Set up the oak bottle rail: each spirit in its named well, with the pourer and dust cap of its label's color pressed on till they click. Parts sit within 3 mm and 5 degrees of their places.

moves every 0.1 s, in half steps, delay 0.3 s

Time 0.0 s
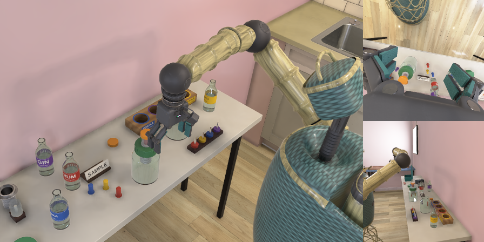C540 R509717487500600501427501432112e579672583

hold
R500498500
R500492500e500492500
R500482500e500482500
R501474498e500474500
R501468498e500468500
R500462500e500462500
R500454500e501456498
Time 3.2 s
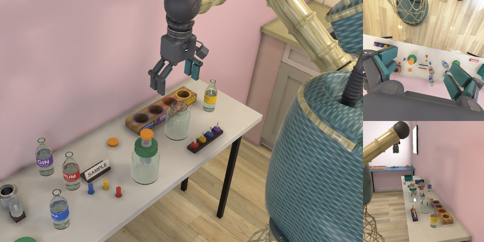C540 R509664487500600501427501432112e579619583

R500460500e500460500
R501460498e500460500
R501460498e500460500
R500462500e500462500
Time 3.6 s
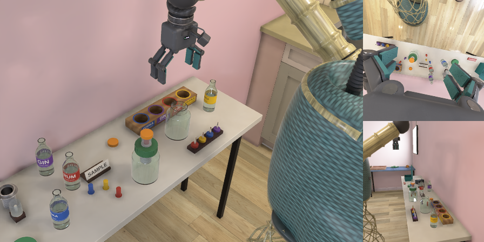C540 R509654487500600501427501432112e579610583

R500470500e499464502
R500478500e497470503
R500484500e499480502
hold
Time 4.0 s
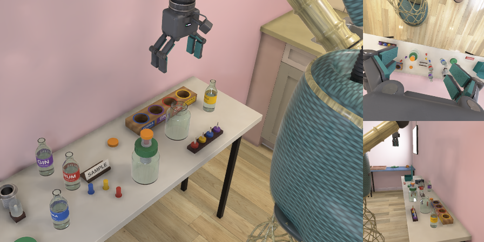C540 R509645486500600501427501432112e579601583

hold
hold
hold
hold
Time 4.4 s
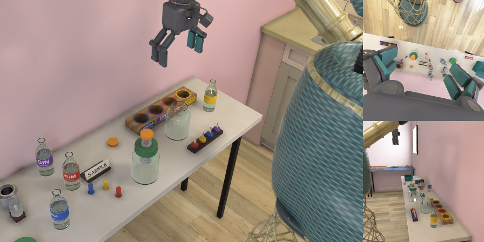C540 R509642487500600501427501432112e579597583

B501500504
B506500516
B512500533
R493502499 B518501549
B521501560
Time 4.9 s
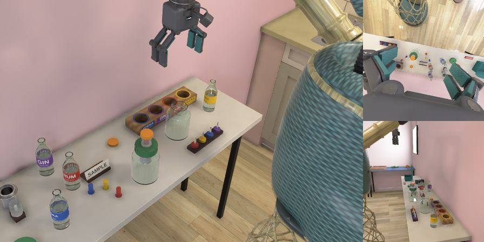C540 R509642486500600501427501431112e578597583

R495502496 B522501562
B521501558
B518501550
B513501534
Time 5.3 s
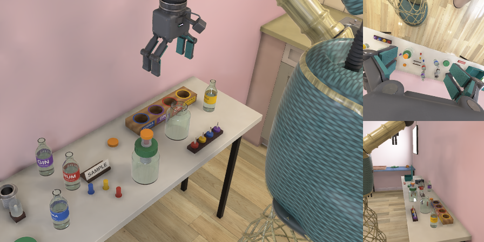C540 R502642474500600501437501422112e558597579

R502498501 B506500515
hold
R509496502
hold
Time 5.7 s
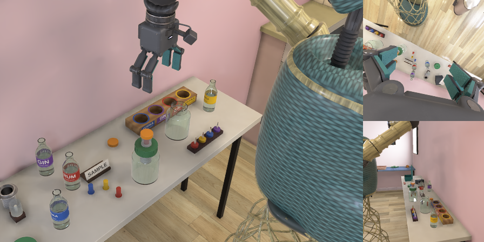C540 R497642459500600501449501414112e537597571

hold
hold
hold
hold
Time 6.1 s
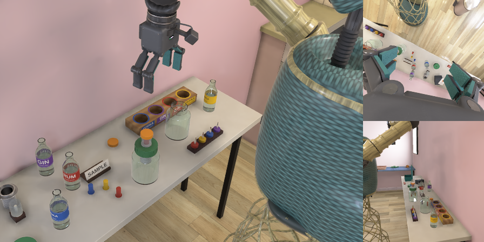C540 R498641459500600501450501414112e536597571

hold
hold
R493510499500502500460
R486520501500504500460
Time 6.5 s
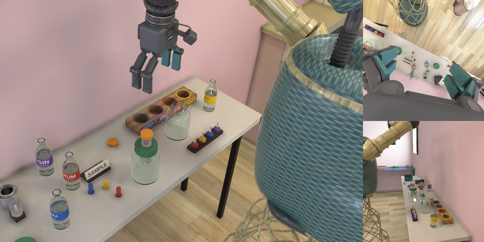C540 R497642459500600501450501414112e536597571

R475538502500506500460
R461556503500512500460
R446576504500518500476
R441586504500520500500
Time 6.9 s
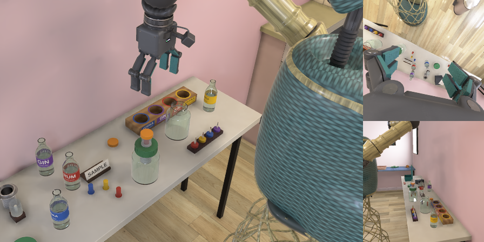C540 R496644459500600501448501414098e536598571

R441588504500524500500
R441588504499528502500
R441586504500528503500
R439588506502530501500
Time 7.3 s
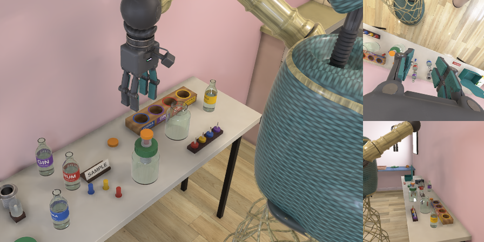C540 R487657460500600501440501420054e531605571

R438590505500532500500
R439590503499532502500
R438588505500534503500
R438588505500534503500
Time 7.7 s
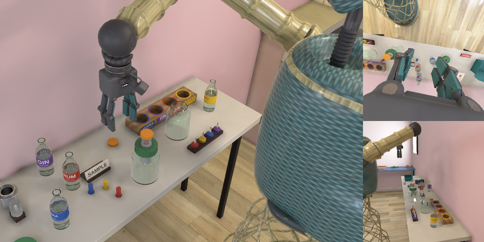C540 R474676461500600501425501434054e525613568

R438588505499534502500
R438590505499534502500
R439590506500532503500
R441590504500532503500
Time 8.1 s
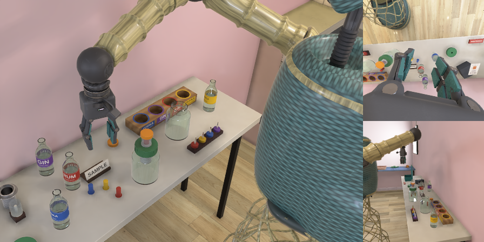C540 R459698462501600501410501457054e520622563

R439588503502530501500
R439588503499528502500e480552465
R438590505499526502500
R439586506500524503500
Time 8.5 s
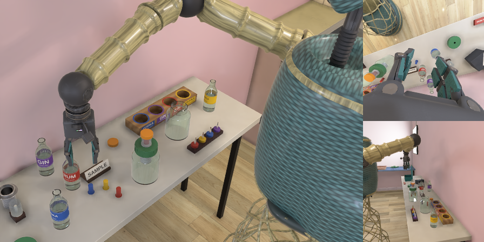C540 R446718464501600501402501481054e515634558

R446578504500518503500
R456566502500514503500
R469546502500510503500
R480526501
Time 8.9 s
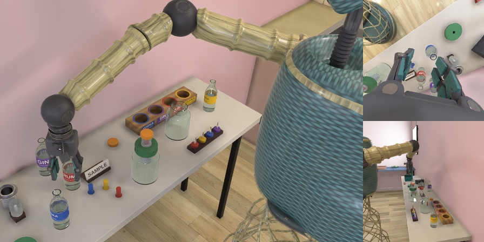C540 R434735465501600501400501498054e510647550

R492510501
R498502499500500500500
hold
hold
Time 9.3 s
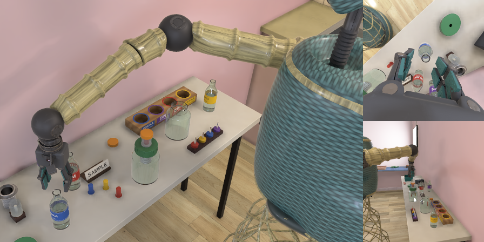C540 R425748466500600501400500507054e508656545

R497512503
R495528506
R495540506
R495546506
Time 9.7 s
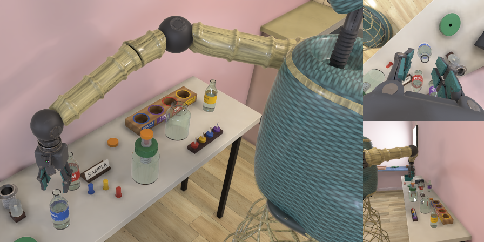C540 R425748465500600501400500507054e508656544

R497542503
R500534500
R502522501
R500512503500500500460
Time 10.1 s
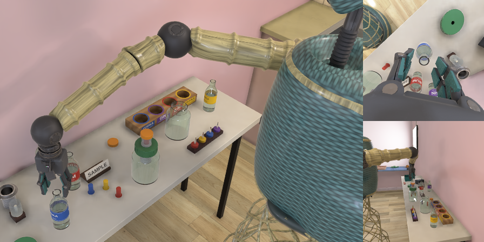C540 R423756467500600501400500507054e508662544

R500506500500500500460
R500502500500500500460
R500500500500500500466
hold
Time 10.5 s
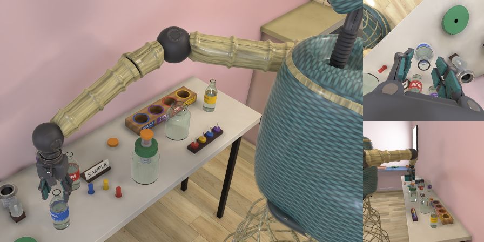C540 R423761467500600501400500507054e508665543

hold
hold
hold
R502490501
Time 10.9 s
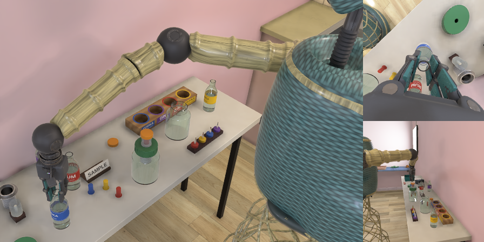C540 R423762467500600501400500507024e508665543

R502474501
R503450503
R506428505500502500500
R514408515e509432529
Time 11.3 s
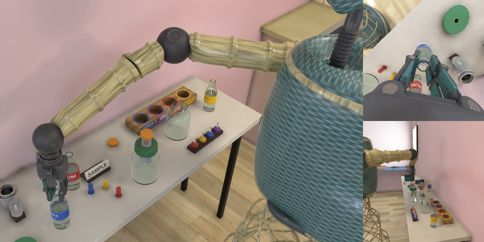C540 R423762467500600501400500507024e508665543

R522402527500502500500
R532416546500504500500
R543442561500506500500
R551466578500508500500
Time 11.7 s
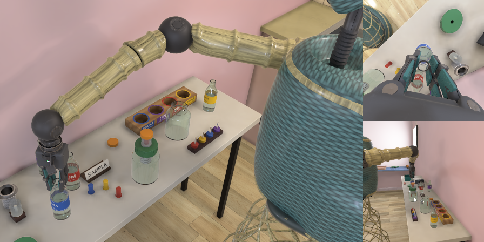C540 R425748469500600501400500508024e509655547

R558486589500512500500
R559496593500514500500
R558498592500514497500
R554500594500514497500e540472585
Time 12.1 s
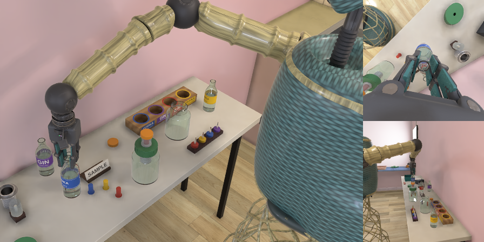C540 R434734481499600501401499513024e514642564

R551500597501514498500e544472583
R550500598500516500500e549472582
R550498598500516500500e551478581
R547500601501518498500e554484581
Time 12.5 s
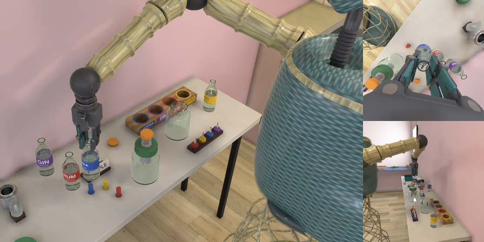C540 R446734501500600501403499523024e522635584

R544500599501518498500e555484574
R541500599500518500500e558484571
R538498599500516500500e559488569
R536498602501516498500e559492567
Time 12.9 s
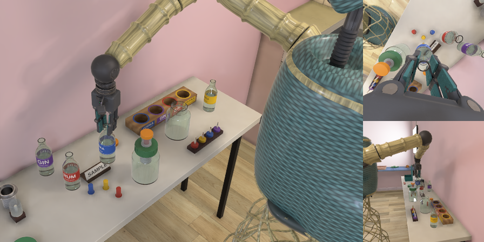C540 R457734522499600501406499535024e534630602

R535498604501516498500e561492564
R533498603500516500500e564494561
R530498603500516500500e564498558
R527498603500516500500e562502554
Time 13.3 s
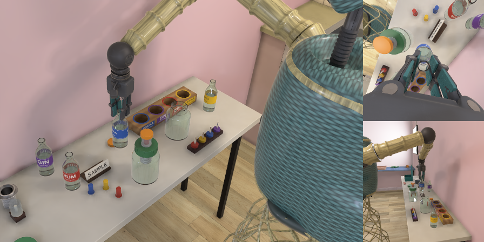C540 R466735544499600501411499546024e547628617

R525500603501514498500e560504549
R522500603501512498500e560502544
R519500604500512500500
R519508601500512500500
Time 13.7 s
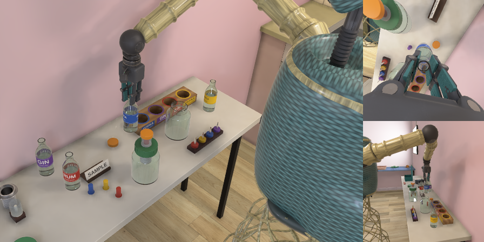C540 R472735564500600501417499556024e562627631

R517520594500510500500
R511538573
R506550548502502501500
R503544524503502500500
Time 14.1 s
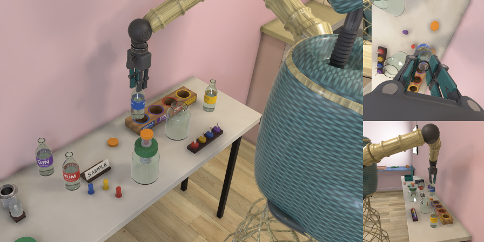C540 R478736590500600500424500564024e575629640

R501528508
R500512500
R501506498
hold
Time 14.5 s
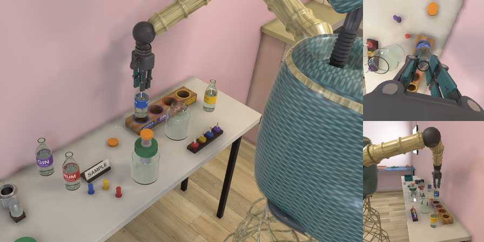C540 R480746602500600501426499567024e579635644

hold
hold
hold
hold
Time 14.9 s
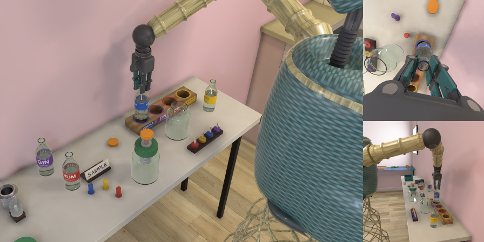C540 R480748602500600501426499567024e578636644

R500496497
hold
R500496497
hold
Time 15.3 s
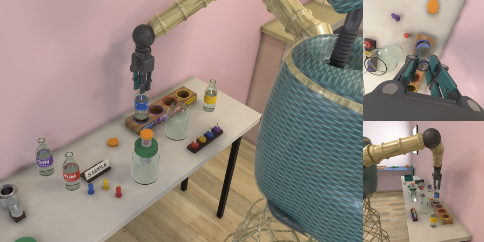C540 R480748602500600501426499567024e578636644

hold
R503500497
R502504494
R502510494
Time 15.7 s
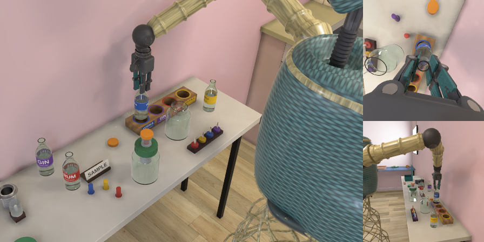C540 R480748602500600501426499567024e578636644

R501516498
R500526500
R500536500
R501538498
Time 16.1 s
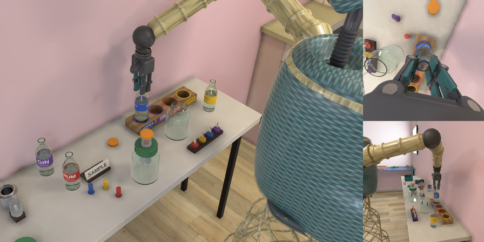C540 R480749601500600501425499567024e577636644

R501532498
R501522498
R500514500
R498506499
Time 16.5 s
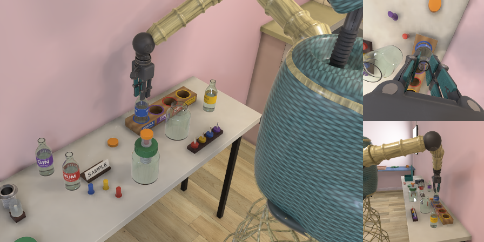C540 R480757601500600501426499567024e575640644

hold
hold
hold
R503506500500500500530
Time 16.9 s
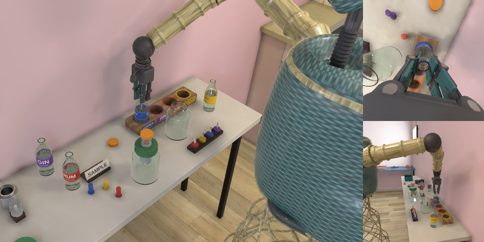C540 R480760601500600501426499567024e574642644

R503504500
R500502500
R498492499
R500484497
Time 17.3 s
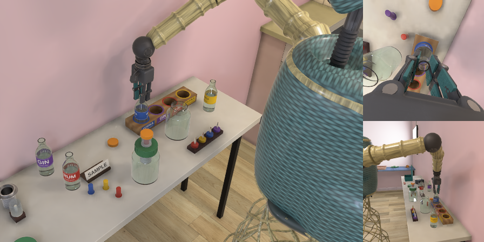C540 R480760601500600501426499567025e574642644

R498474496
R492458493
R486446485
R469454468
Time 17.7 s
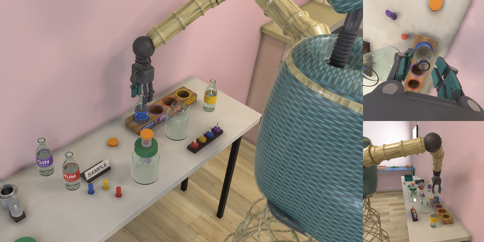C540 R480760601500600501425499567054e575641644

R450468451
R434484438
R425496430
R424502429
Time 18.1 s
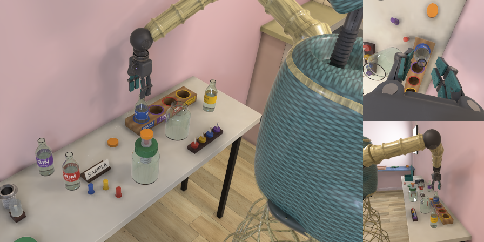C540 R478750599500600501426499567054e573636641

R424502426
R425502427
R422502428
R422504428
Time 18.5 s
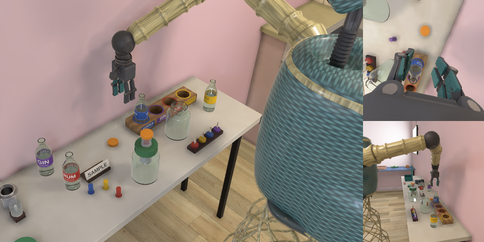C540 R461748584500600501425500567054e557637631

R425504427
R425502427
R424502429
R424502429
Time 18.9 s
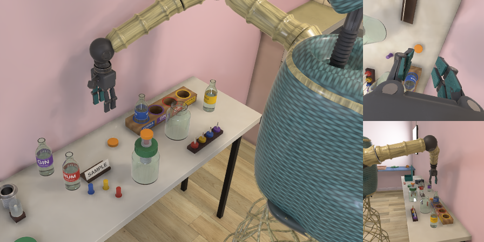C540 R444748568501600501426500567054e541642617

R424504429
R424502429
R425504430
R424502429
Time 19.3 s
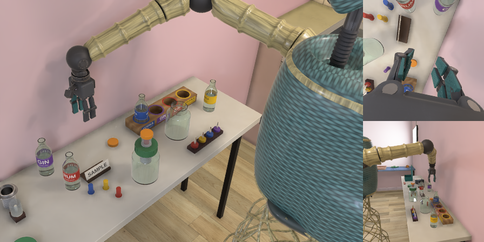C540 R427749553501600501426500567054e528648600

R425504430
R433504440
R445502450
R463500466
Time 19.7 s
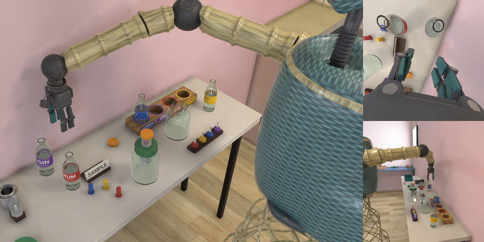C540 R410749537501600501426500567054e516657580

R477500480
hold
R497500500
hold
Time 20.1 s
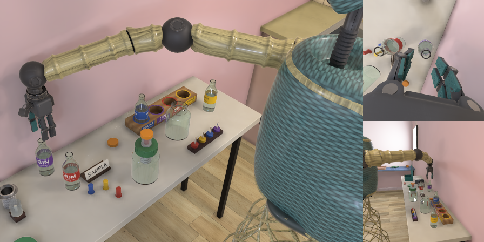C540 R398750526501600501425500567054e510666560

hold
hold
hold
R499500502
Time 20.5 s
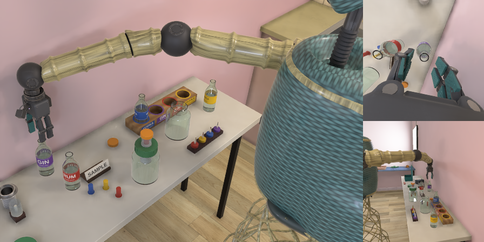C540 R396750525500600501425499567054e509667557

hold
hold
hold
R500512500
R500524500
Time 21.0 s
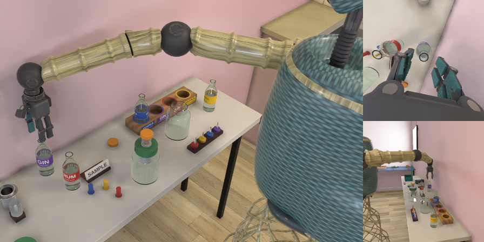C540 R396750525500600501425499567054e509667557

R498536499
R497540500
R499538502
R499528502500500500500
R502518501
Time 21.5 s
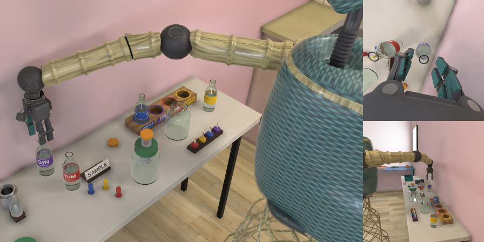C540 R396753525500600501425499567054e509670556

R501510498500500500460
R500504500500500500460
R500504500500500500460
R500502500500500500460
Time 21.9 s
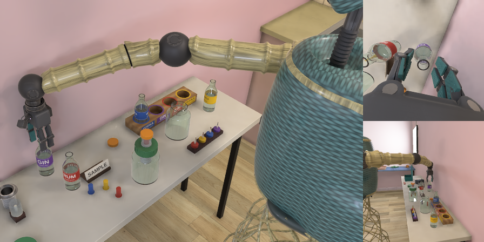C540 R396761525500600501425499567054e509675554

R500500500500500500475
hold
hold
hold
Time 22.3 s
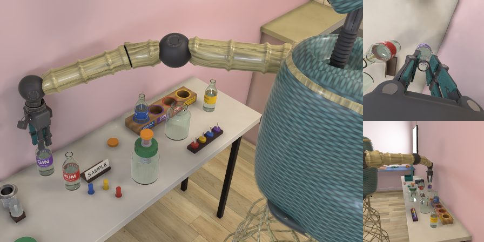C540 R396762525500600501425499567024e509676554

hold
R502488501
R503472500
R505444504
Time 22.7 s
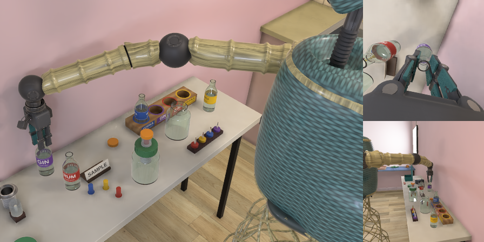C540 R396762525500600501425499567025e509676554

R509420508
R518402516
R530398526e519410564
R546412545
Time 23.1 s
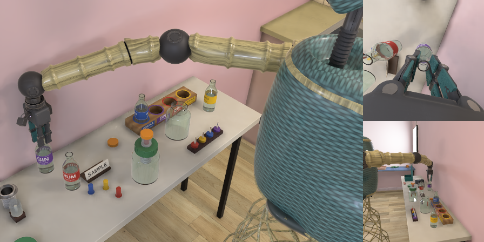C540 R396756526500600501425499567025e509672556

R561430561
R575450573
R581464578
R581472578
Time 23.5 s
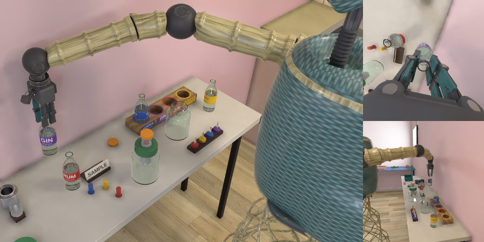C540 R402737531500600501425499567025e513654570

R581474578
R581474578
R581474578
R581472578e574460580
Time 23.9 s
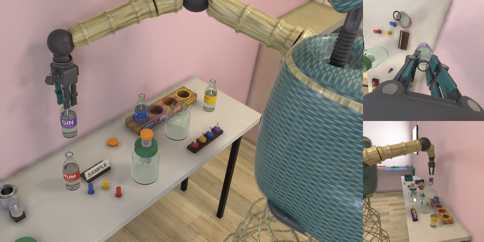C540 R419729547500600501426499567025e526641594

R581472578500500500500e576460574
R581474578
R581474578
R581474578
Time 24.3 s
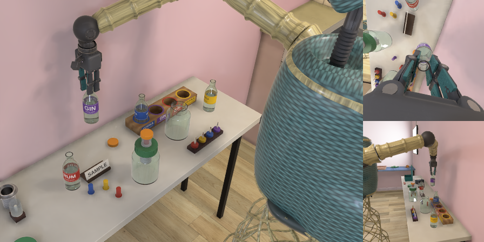C540 R437723564500600501426499567025e541632613

R581474578
R582476579
R582480579
R582484579
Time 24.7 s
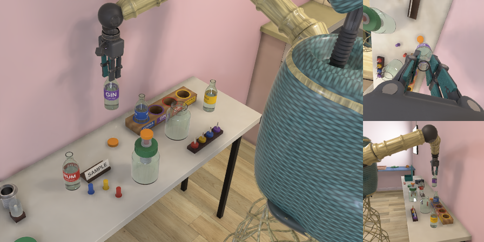C540 R454718580499600501425499567025e559626628

R581490578
R581498578
R578512575
R564538563
